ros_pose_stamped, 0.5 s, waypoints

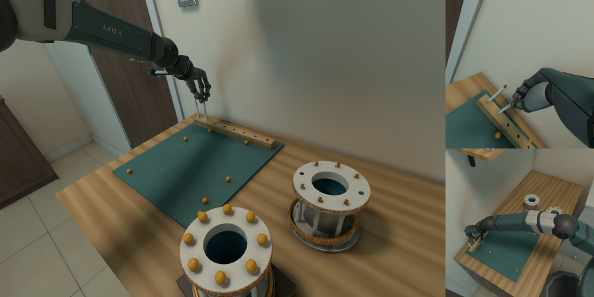R 779 313 125, 13 6 -99, 92 37 14, 0, tips 15 41 125, 21 56 125, 4 54 125. Base. Camera 403 -362 425, 44 70 -57, 79 -61 -13
pose: {position: {x: 0.7786, y: 0.3127, z: 0.1246}, orientation: {x: 0.557, y: 0.828, z: 0.058, w: 0.037}}
gripper: {position: 0.0000}
thumb: {thumb_x: 0.0152, thumb_y: 0.0413, thumb_z: 0.1247}
index: {index_x: 0.0213, index_y: 0.0563, index_z: 0.1251}
middle: {middle_x: 0.0037, middle_y: 0.0538, middle_z: 0.1254}
base: {forward: 0.0000, left: 0.0000, turn_left: 0.000}

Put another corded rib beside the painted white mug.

pose: {position: {x: 0.7753, y: 0.2865, z: 0.1781}, orientation: {x: 0.568, y: 0.820, z: 0.058, w: 0.039}}
thumb: {thumb_x: 0.0151, thumb_y: 0.0436, thumb_z: 0.1248}
index: {index_x: 0.0211, index_y: 0.0552, index_z: 0.1247}
middle: {middle_x: 0.0038, middle_y: 0.0531, middle_z: 0.1249}
base: {forward: 0.0001, left: 0.0000, turn_left: 0.000}
